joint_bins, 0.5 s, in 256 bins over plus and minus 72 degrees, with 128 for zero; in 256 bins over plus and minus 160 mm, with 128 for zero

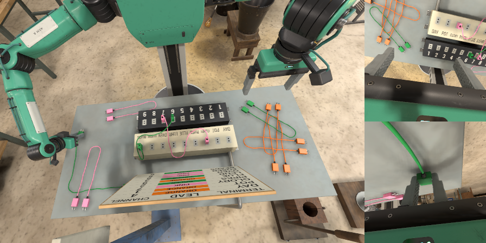R joints 69 64 -101 74 104 -96 21, 437 -534 24, -62 15 -77, -24 -97 1, 24. L joints 119 52 -102 105 110 -97 52, 544 276 417, 0 0 -100, 0 -100 0, 110. Torso joints 690. Camera 818 36 818, -44 -2 -90, 9 99 -7

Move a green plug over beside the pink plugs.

127 127 128 127 128 128 127 0 128 128 128 128 128 128 128 255 128
